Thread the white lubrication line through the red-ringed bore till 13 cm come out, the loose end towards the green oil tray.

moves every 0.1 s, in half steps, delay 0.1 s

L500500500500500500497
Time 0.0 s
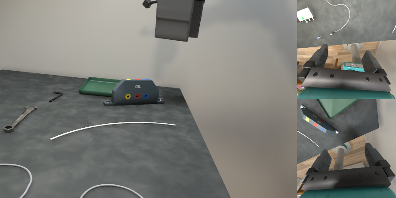C516 R520511487501600500529500596094 L509500341499600500529500596094

R502500506 L494504508500496500500
R505500515 L484512522500490500494
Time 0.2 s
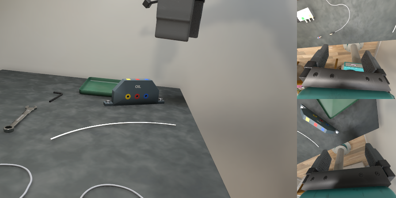C516 R520511487501600500529500596094 L509500342499600500528500596091

R509500527 L471522539500484500500
R510500537 L459530553500476500492
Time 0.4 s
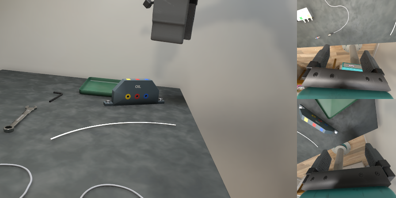C516 R521511489501600500529500596094 L506501345499600500524500597085

R510500539 L448538567500470500500
R510500530 L444542573500468500492
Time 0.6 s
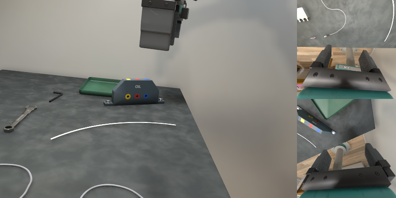C516 R522511493501600500529500596094 L501505351499600500514500599077

R506500517 L444546573500466500500
L444550573500466500493
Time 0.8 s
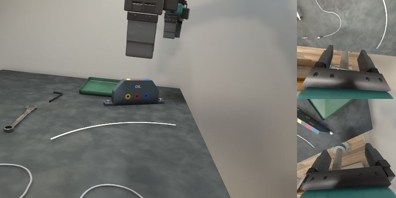C516 R523511496501600500529500596094 L495510359500600500502500600069

L442554574500466500500
L444556573501466502492
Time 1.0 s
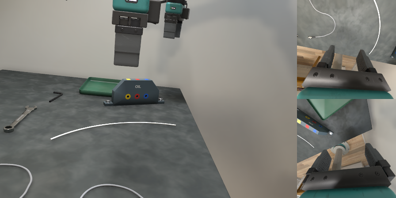C516 R523511496501600500529500596094 L489515367500600500488500599062

L445558570499466503500
L445560570498466501493
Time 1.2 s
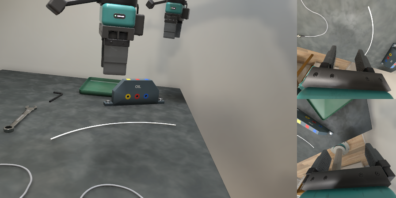C516 R523511496501600500529499596094 L483521375500600500476500597054

L446566568500466500500
L451566564501466502492
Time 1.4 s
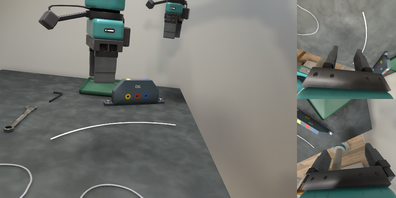C516 R523511496501600500529499596094 L477528383500600499463501593047

L455574561501466502500
L457578556501466502494
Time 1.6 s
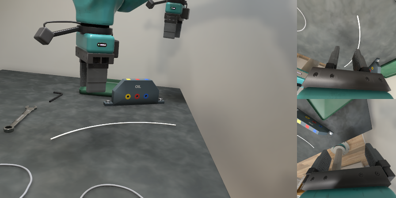C516 R523511496501600500529499596094 L472535389500600499452501587038

L462582546501468502500
L473578534501472502500
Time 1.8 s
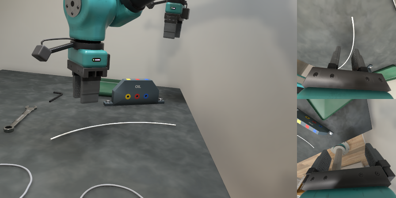C516 R523511496501600500529499596094 L467544395500600500441500580032

L483566520500476500500
L491550511500482500500
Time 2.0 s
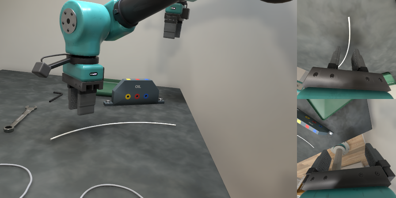C516 R523511496501600500529499596094 L465552399500600500433500574032

L495528504501490502500
L498514501501496502497
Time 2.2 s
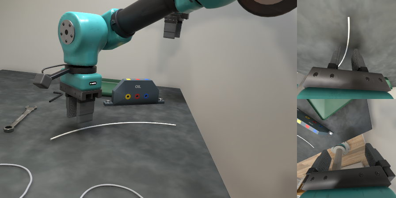C516 R523511496501600500529499596094 L464557399500600500429501570032

L499502498500500500500
hold
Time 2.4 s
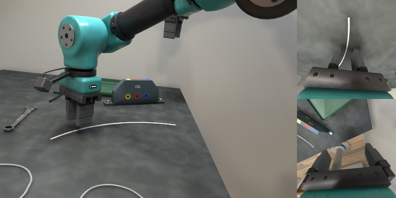C516 R523511496501600500529500596094 L464558399500600500428500569029

hold
hold
L502508499500500500495
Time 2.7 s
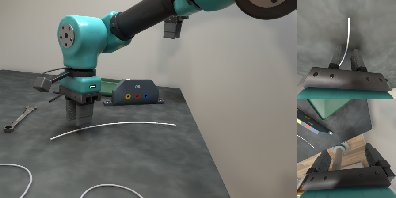C516 R523511496501600500529500596094 L464558399500600500428500570029

L503518501500500500490
L502524499
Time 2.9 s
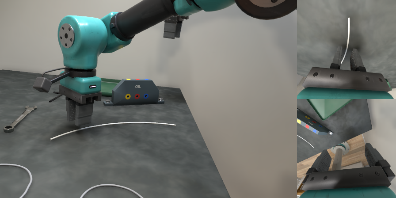C516 R523511496501600500529500596094 L464558399500600500428500570024

L502522499500500500497
L500520500
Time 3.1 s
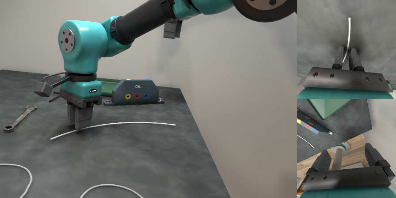C516 R523511496501600500529500596094 L464561399500600500428500570019

L501516502
L500508500
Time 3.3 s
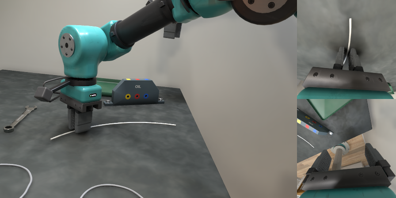C516 R523511496501600500529500596094 L464563399500600500428500570016

hold
L500502500500500500484
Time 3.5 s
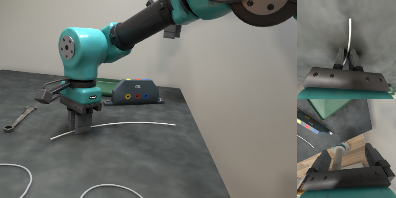C516 R523511496501600500529500596094 L464564399500600500428500570016

hold
hold
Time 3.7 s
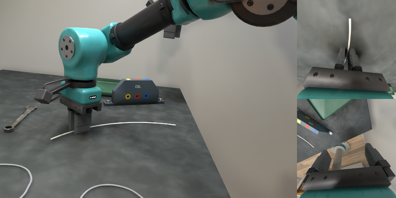C516 R523511496501600500529500596094 L464564399500600500428500570008

hold
hold
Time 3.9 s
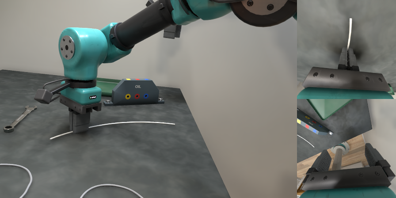C516 R523511496501600500529500596094 L464564399500600500428500570003

hold
L503488501500506500500
L503474503500514500500
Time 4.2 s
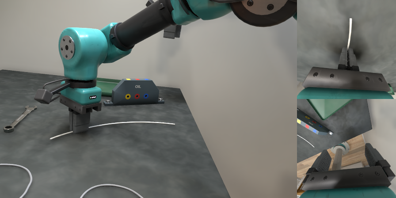C516 R523511496501600500529500596094 L464564399500600500428500570003

L505466509500526500500
L509472514500538500500
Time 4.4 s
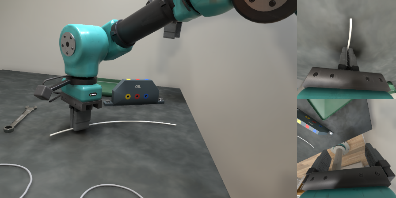C516 R523511496501600500529500596094 L464561400500600500432500573003

L512476517500546500500
L514482518500550500500
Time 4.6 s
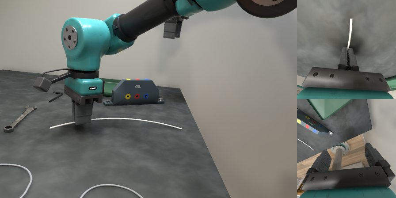C516 R523511496501600500529500596094 L465558401500600500443500582003

L519492519500552500500
L521498518501552502500
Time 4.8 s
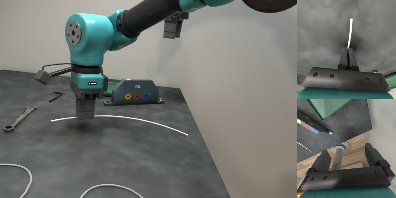C516 R523511496501600500529500596094 L467556403500600500459500591003

L521500518501552502500
L521498520500552500500
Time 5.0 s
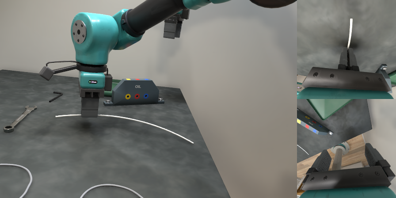C516 R523511496501600500529500596094 L469556405499600500478500598003

L526500523500552500500
L528500522501550502500
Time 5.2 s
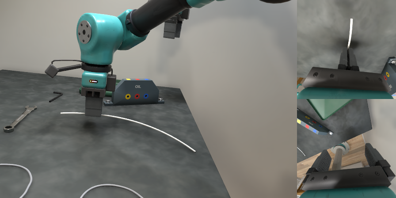C516 R523511496501600500529500596094 L472556408498600500503500600003

L528500522501552502500
L531500524500552500500
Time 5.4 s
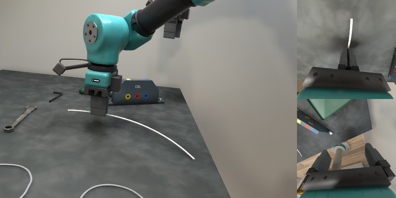C516 R523511496501600500529500596094 L475556410498600501521500598003

L534500527500552500500
L534500527500552500500
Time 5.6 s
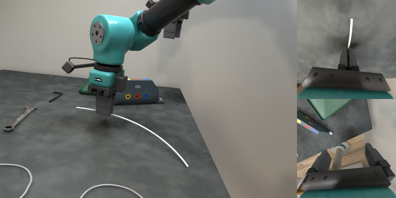C516 R523511496501600500529500596094 L478556412498600501536500593003

L535502529502552499500
L537502530502550499500
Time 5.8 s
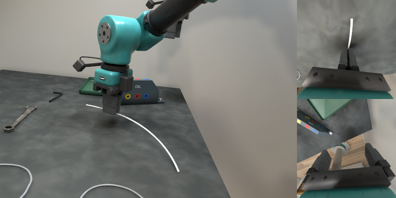C516 R523511496501600500529500596094 L482556415497600501554500584003

L538504532503550501500
L541504535503552501500
